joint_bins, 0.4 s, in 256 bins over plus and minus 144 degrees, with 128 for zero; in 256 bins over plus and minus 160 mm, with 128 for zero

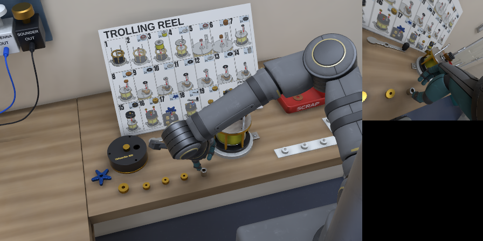R joints 14 67 70 115 -99 92 143, 404 192 873, 0 0 -100, 72 -70 0, 27, tips 13 20 104, 20 59 105, 5 59 105. Torso joints 579. Base. Camera -220 350 1658, 70 -13 -70, -23 -97 -6

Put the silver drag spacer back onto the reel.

127 130 125 127 126 127 130 85 128 128 128 128 128 128 128 128 128 127 128 128 128
